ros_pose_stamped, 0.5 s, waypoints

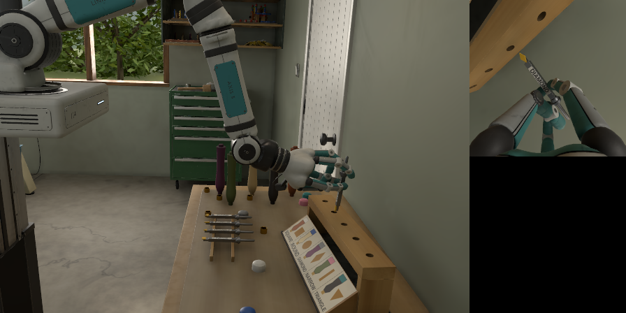R 770 57 1090, 94 4 -34, 34 0 94, 54, tips 0 28 100, 10 -2 148, 23 31 146, -23 31 146, -10 -2 148. Base. Camera 494 -889 1418, 1 96 -27, 100 -1 3
pose: {position: {x: 0.7701, y: 0.0567, z: 1.0900}, orientation: {x: 0.570, y: 0.586, z: 0.417, w: 0.397}}
gripper: {position: 0.0540}
thumb: {thumb_x: 0.0000, thumb_y: 0.0278, thumb_z: 0.1001}
index: {index_x: 0.0103, index_y: -0.0023, index_z: 0.1484}
middle: {middle_x: 0.0226, middle_y: 0.0313, middle_z: 0.1464}
ring: {ring_x: -0.0226, ring_y: 0.0313, ring_z: 0.1464}
little: {little_x: -0.0101, little_y: -0.0022, little_z: 0.1483}
base: {forward: 0.0000, left: 0.0000, turn_left: 0.000}

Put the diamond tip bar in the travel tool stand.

pose: {position: {x: 0.7798, y: 0.0409, z: 1.0777}, orientation: {x: 0.554, y: 0.562, z: 0.436, w: 0.434}}
gripper: {position: 0.0541}
thumb: {thumb_x: 0.0000, thumb_y: 0.0276, thumb_z: 0.0991}
index: {index_x: -0.0044, index_y: -0.0002, index_z: 0.1407}
middle: {middle_x: 0.0239, middle_y: 0.0326, middle_z: 0.1476}
ring: {ring_x: -0.0239, ring_y: 0.0326, ring_z: 0.1476}
little: {little_x: 0.0036, little_y: -0.0001, little_z: 0.1406}
base: {forward: -0.0001, left: 0.0003, turn_left: 0.000}
